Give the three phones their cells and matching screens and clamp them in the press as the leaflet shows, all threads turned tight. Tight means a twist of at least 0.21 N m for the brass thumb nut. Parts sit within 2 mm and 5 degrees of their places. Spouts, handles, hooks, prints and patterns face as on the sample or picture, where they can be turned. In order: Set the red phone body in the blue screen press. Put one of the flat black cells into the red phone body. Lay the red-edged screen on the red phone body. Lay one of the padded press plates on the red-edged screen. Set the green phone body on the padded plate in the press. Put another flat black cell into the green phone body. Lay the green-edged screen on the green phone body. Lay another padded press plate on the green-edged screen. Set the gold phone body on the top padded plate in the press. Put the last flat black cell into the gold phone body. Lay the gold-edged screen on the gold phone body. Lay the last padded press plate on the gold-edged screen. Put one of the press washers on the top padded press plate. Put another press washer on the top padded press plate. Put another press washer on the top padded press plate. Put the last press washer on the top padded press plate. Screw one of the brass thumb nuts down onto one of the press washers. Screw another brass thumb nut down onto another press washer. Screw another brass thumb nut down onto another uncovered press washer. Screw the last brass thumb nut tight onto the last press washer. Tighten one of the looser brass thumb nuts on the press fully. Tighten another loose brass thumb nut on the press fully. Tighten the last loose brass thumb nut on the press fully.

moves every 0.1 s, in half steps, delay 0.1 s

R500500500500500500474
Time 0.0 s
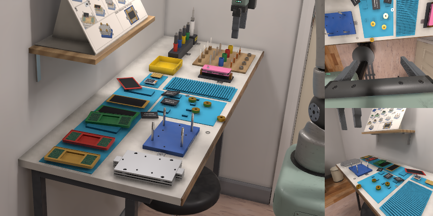C525 R567636676500600500534500594110e608563596

R488508493501500502500
R466520482501500504500
R447532471502500506500
R430540463504498507500
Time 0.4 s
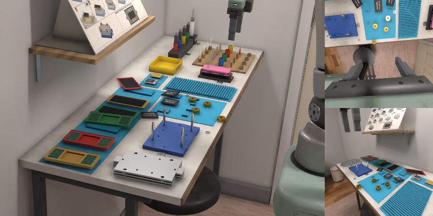C525 R562639673498600501534500594084e607563596

R422546456504498507500
R418548456502500508500
R418548457503500510500
R420548455503498510500
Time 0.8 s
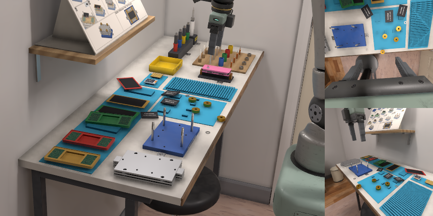C525 R545650664492600503533500594084e604563595

R420548455503498510500
R418548456503498510500
R420546455503498510500
R420548455503500510500
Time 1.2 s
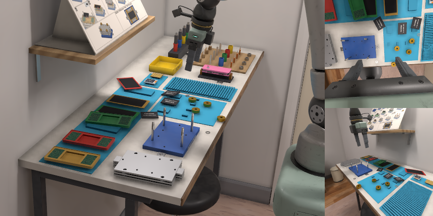C525 R527660654485599505532500595084e599564597

R418548457504500509500
R420546457504498509500
R420546455503498510500
R420548455503498510500
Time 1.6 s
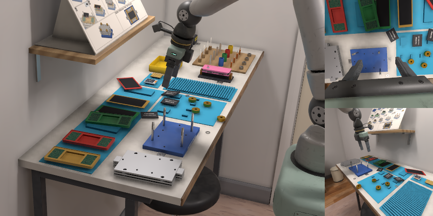C525 R509671644479597507531500595084e590567600

R418548457503500510500
R420546457503500510500
R420546455503498510500
R420546455503498510500
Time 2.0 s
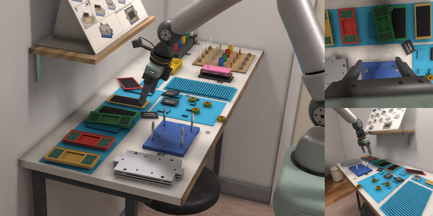C525 R491682635472596509531500595084e578573602

R420548455503500510500
R418548456504500509500
R420546457504498509500
R425544458503498510500
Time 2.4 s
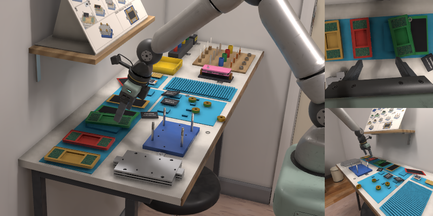C525 R473692625466593511530500595084e564581600

R437538465502500508500
R449528472502500506500
R461522477502498506500
R471518485
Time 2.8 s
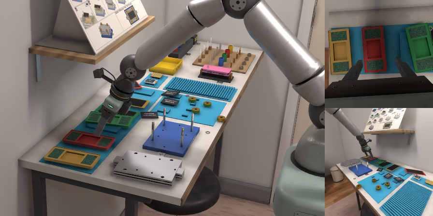C525 R460700617461591512529500596084e552589596

R481510491501500502500
R490504494501500502500
hold
hold
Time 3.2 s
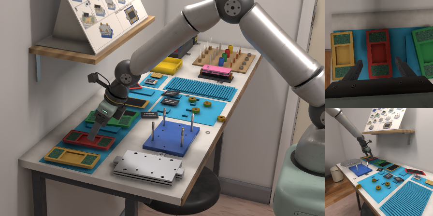C525 R456702615460591512529500596084e549592594

hold
R485510506
R470522512
R468528511
R475522509
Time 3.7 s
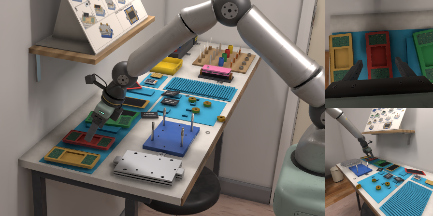C525 R453704617460591512529500596084e546595595

R483518505501500502500
R490516503
R496510501
hold
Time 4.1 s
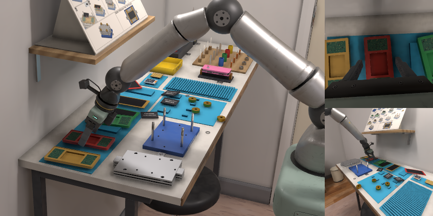C525 R449709618459590512529500596084e543600596

hold
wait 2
R500500500500500500481
hold
hold
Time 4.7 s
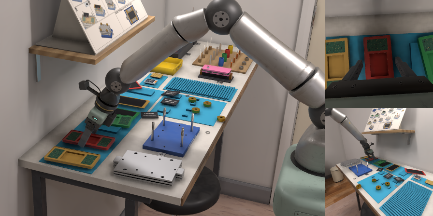C525 R449709618459590512529500596082e542600596

hold
hold
R500500500500500500493
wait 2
R505486497500490500500
R513470494500480500500
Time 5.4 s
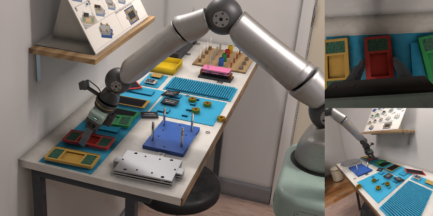C525 R449709618459590512528500596072e542600596

R527460491500472500500
R536458486500466500500
R545460490500464500500
R549462499500464500500
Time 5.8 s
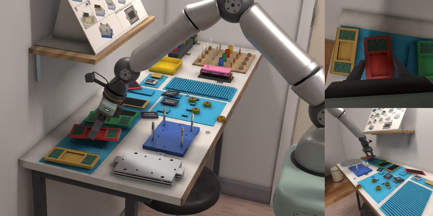C525 R455701616457590503506500600072e550594603

R549462506498464501500
R550462509498464499500
R551462511499464498500
R550462509500464500500e562492554
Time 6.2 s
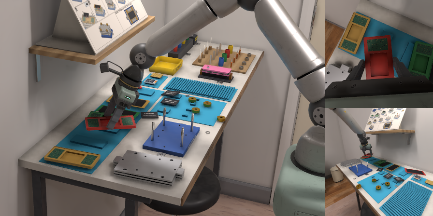C525 R467692617459591491478500598072e564588615

R553468511498464501500
R556476514498464501500
R559484511499464498500
R561492513499462498500
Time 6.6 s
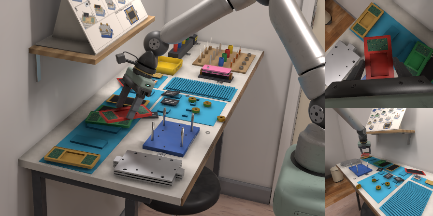C525 R478686619462590480452500588072e577587626

R562498515500462500500
R562500515500464500500
R563500512500464500500
R564500514500464500500
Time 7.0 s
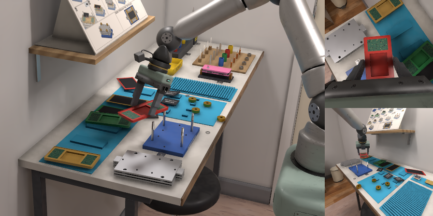C525 R492685622470591470429500571072e588589634

R564500516499464498500
R564502516499464498500
R564508516500464500500
R562520515500466500500
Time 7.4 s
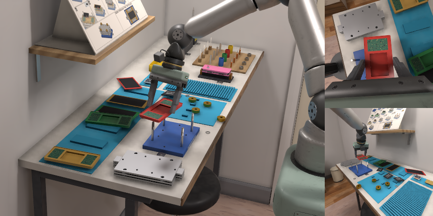C525 R507686626480591463412500548072e598591640

R544550509499476498500
R522574506499488498500
R509574502500494500500
R504558501
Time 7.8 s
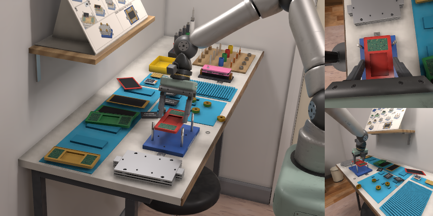C525 R515698628486591460406500534072e601597646

R500540500
R500528500
R500514500
hold
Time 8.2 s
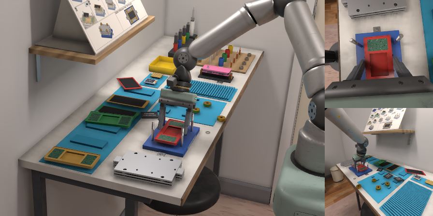C525 R515706628486591460406500533072e598602649

hold
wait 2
R500504500
R500510500
R500510500
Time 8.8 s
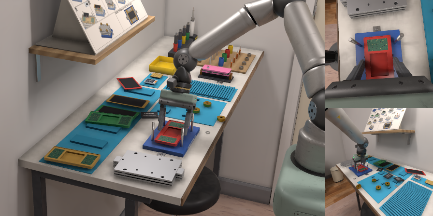C525 R515707628486591460406500534072e598602649

R500508500
hold
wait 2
R501498502
R501496502
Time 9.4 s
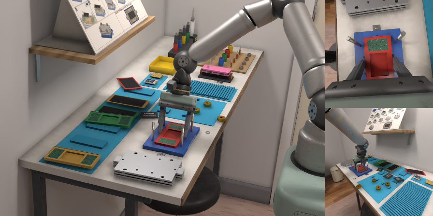C525 R515708628486591460406500534072e597603649

R500498500498502501500
R500504500
R500504500500500500500
hold
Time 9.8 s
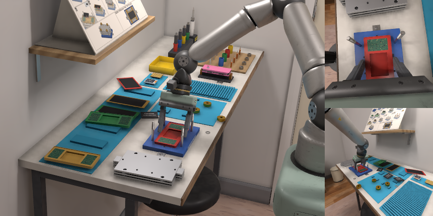C525 R515708628485590460406500534072e598603650

hold
R500502500500500500510
R500502500500500500508
hold
hold
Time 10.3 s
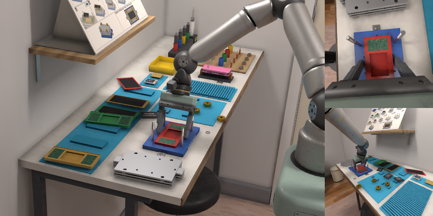C525 R515709628485590459406500534080e598604650

R500484500
R500456500
R500430508502500499500
R500414525503502497500
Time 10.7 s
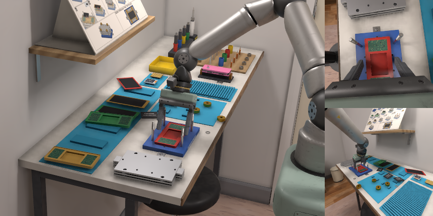C525 R515704628485590460406500534080e599601648

R501426549505504497500e520472482
R501460582511506495500e507494496
R501488605513508493500
R501502612514510490500
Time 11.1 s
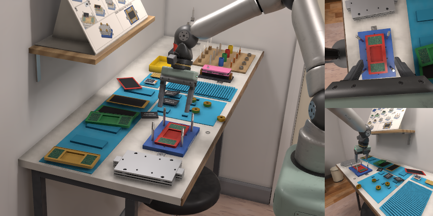C525 R515690639487593465407501537080e603595645

R501510612514510490500
R500518610514510490500
R502524609514510490500
R501526607514510490500
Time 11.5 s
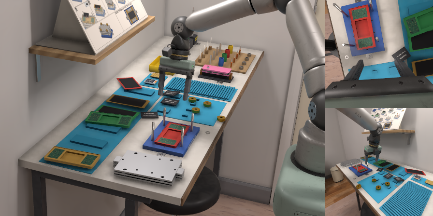C525 R516691664492596475410504544080e598600647

R501528607514510490500
R501530607514510490500
R503528607514510490500
R503528605514510490500e460564519
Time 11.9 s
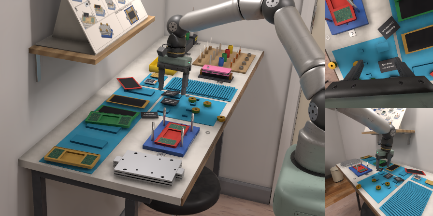C525 R516697687498599485414506551080e590609651

R500526595512508491500
R501524581510508491500
R501516560509506494500
R501512541505504497500
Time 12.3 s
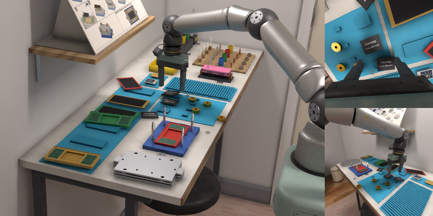C525 R517702708504600493418508557080e581623654

R500508523
R498504509502500499500
hold
hold
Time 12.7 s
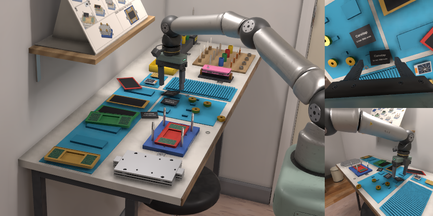C525 R517704714506600495420508559080e577629654

hold
hold
R500500500502510499477
R500500500502520499500
R500500500502526501500
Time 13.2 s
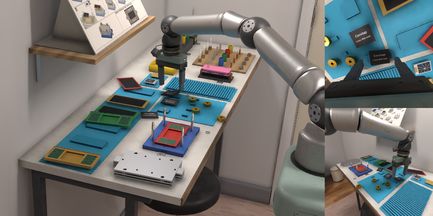C525 R517704714506600496421507561078e577629654

R498500501504532501500
R500500500504536501500
R499500498504536501500
R500500500504536499500
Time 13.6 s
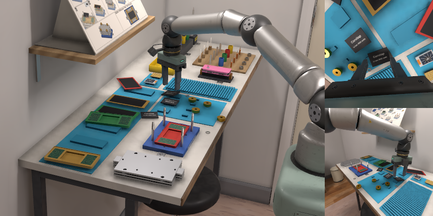C525 R517704714504600497438505578057e578627654

R498500501504536499500
R500502500504536499500
R500500500504536499500
R500500500504534499500
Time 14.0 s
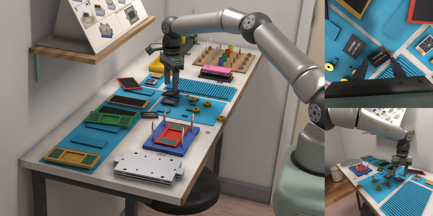C525 R517704714504600499462502593057e577625653

R500500500504534499500
R502498499504536499500
R500500500503536497500e498502499
R500500500501536498500
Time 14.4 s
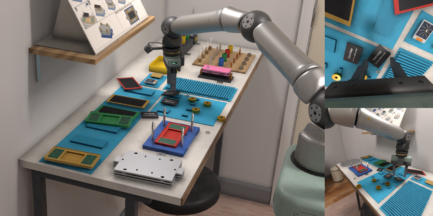C525 R517704714505600501489500599057e576623652

R500502500501536498500
R500500500503536497500
R500500500503536497500
R502500499503534497500
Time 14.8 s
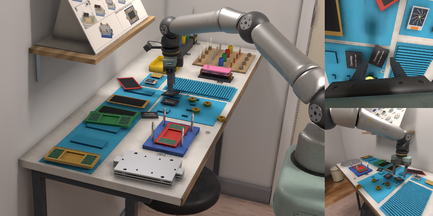C525 R517704714508600501517498599057e575624651

R502500499503534497500
R500500500501534496500
R499500498501532496500
R499500498501528498500
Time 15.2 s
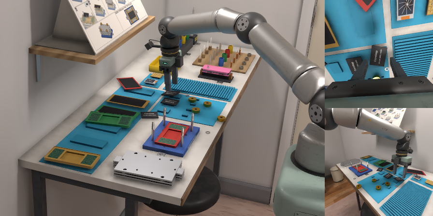C525 R517704714510599501542495591057e572625650

R502500499501522498500
R502502499499516498500
R499500498500512500500
hold
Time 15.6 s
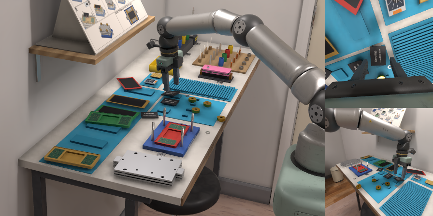C525 R517704714512599499557494582057e570626650

R500500500
hold
hold
hold
R495516503
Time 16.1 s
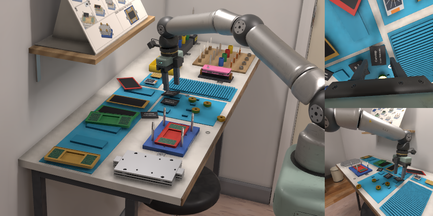C525 R517704714512599499560494580057e571626650

R491530506
R493532506
R497522505502500499500
R499512502
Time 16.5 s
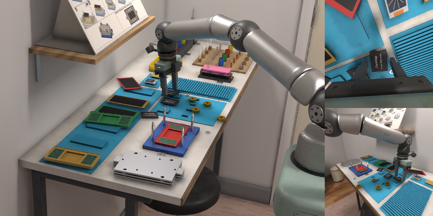C525 R516710715512599499559493580057e569631650

hold
hold
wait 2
R500500500500500500482
hold
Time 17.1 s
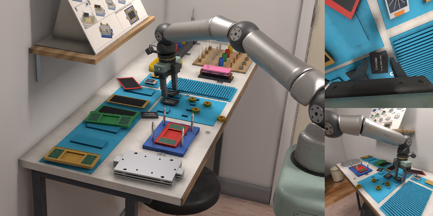C525 R516710715512599500560493580057e568632650

hold
hold
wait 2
R512476497500510500500
R524450488500520500500
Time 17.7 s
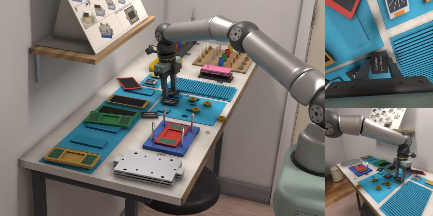C525 R516710715512599499560493580044e568632650

R530442463501528502500
R525450438501534504500
R514460413501536504500e540396465
R500472399503534505500
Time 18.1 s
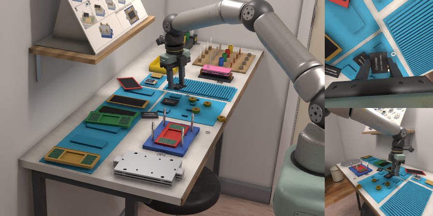C525 R522699705510599498577493563044e575613647

R491480395503534505500
R490480393503536505500
R493480394503536505500
R491480395505534505500
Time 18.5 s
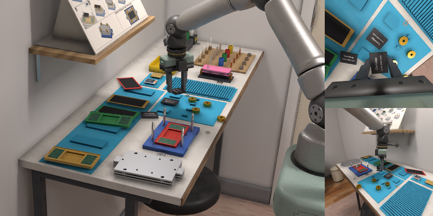C525 R520694681505600500591495540044e580594635

R491482395505534505500
R491484395505534505500e505450434
R493488394507534504500e503456435
R493494396507534502500
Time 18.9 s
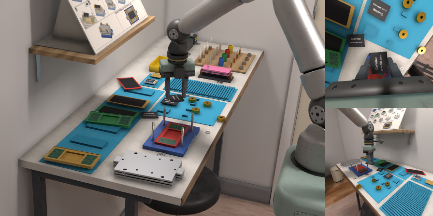C525 R518690658502600504599498515044e581581620

R491498395507536502500
R492506401507536502500
R496526421506536500500
R498546445504534499500
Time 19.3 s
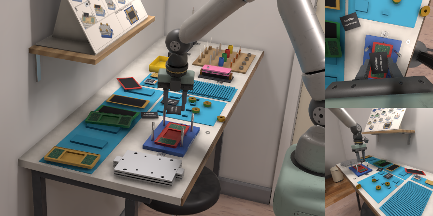C525 R516691636501600509599500488044e579574605

R499558471500528500500
R500558492501520502500
R500546500500514500500
R500530500500510500500
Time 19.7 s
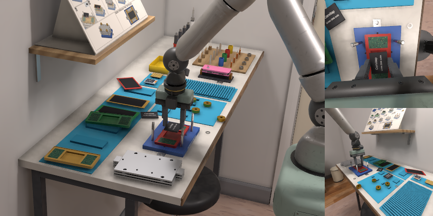C525 R516703630504599510595500469044e571577603

R500514500
hold
hold
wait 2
R501502502501500496500
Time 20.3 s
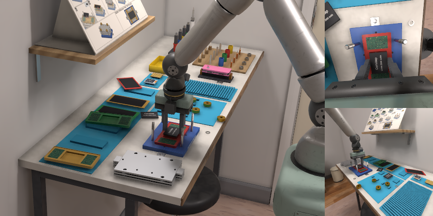C525 R516706630504599510594500466044e569579603

R501506502502500493500
R500506500503500495500
R500504500
R500504500
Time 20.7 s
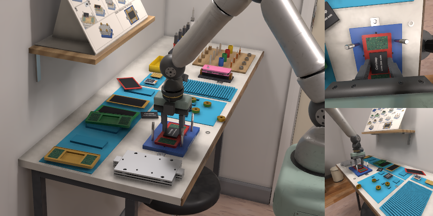C525 R516707631507599511594497466044e567580603

R498502499
hold
R498500499499500502500
R498502499499500504500
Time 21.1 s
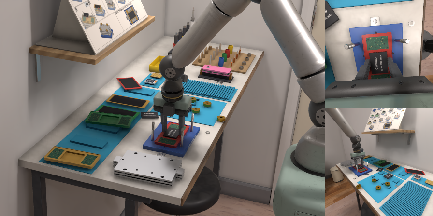C525 R516707630507599511594497466044e566580603

R500502500499500504500
R502500499499500502500
hold
R500500500
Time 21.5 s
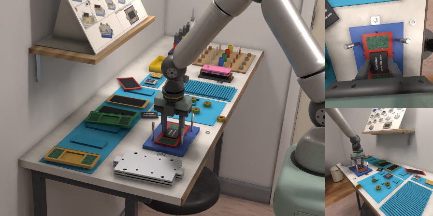C525 R516708630504599510594499466044e567580603

hold
hold
R502496501501500498500
R502492501500500494500
R500496500
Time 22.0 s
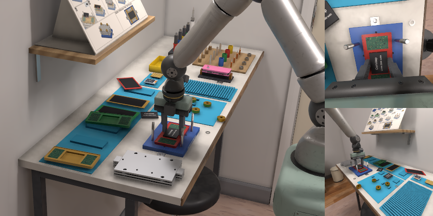C525 R516707630506599511594498466044e567579603

R500504500e500504506
R500504500e500504506
R500502500e499502502
R498500499
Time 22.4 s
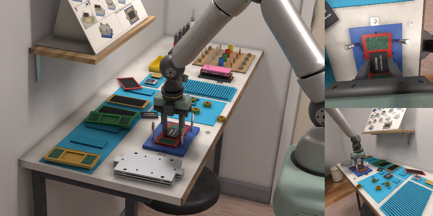C525 R516707631507599510594497466044e567580604

R498500499501500502500
R499500498499500504500
R500502500499500504500
R500502500499500502500
